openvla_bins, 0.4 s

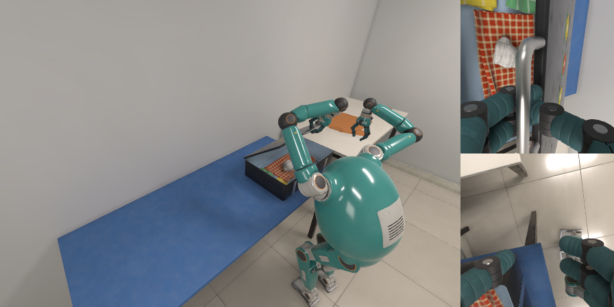R 874 -116 1507, 1 83 56, 51 47 -72, 41, tips 0 -30 145, 12 28 146, -12 29 147. L 484 -146 1326, -35 45 82, -53 -82 22, 0, tips 0 -3 139, 12 -4 144, -12 -4 144. Base. Camera 1011, -1 -83 -56

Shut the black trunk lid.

128 128 128 128 128 128 82 128 128 128 128 128 128 128 128 128 154 193 135 98 142 107 0 128 127 127 128 129 127 128 129 128 128 128 128
